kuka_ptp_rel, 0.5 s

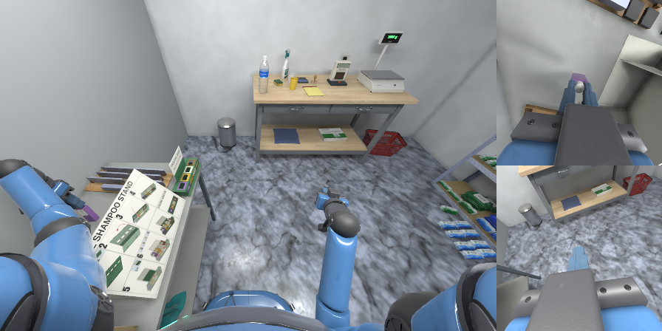R joints 12 -12 140 0 -71 0, 495 -304 1030, 83 -18 -53, -21 -98 0, 0. L joints 56 55 51 6 -111 -50, 443 711 990, 3 -13 -99, 7 -99 13, 18. Torso joints 676. Base. Camera 110 2 1601, 68 1 -74, 1 -100 0

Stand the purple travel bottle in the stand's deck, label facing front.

L: PTP_REL {A1 -13.57, A2 2.14, A3 1.73, A4 -3.08, A5 -0.45, A6 33.69}
L: GRIP(13.6)
